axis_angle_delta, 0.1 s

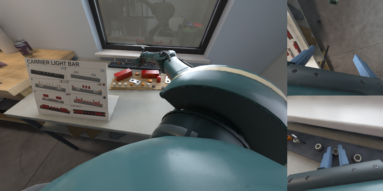R 632 -693 40, 66 -40 -64, -52 -86 0, 17. L 482 231 285, 0 0 -100, 0 100 0, 110. Base. Head -52 46. Camera 79 -63 473, 43 -55 -72, -78 -62 0

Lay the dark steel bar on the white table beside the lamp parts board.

right position: 0.0 0.0 0.1; gripper: 0.0
left position: 0.0 0.0 0.0
base: 0.0 0.0 0.0
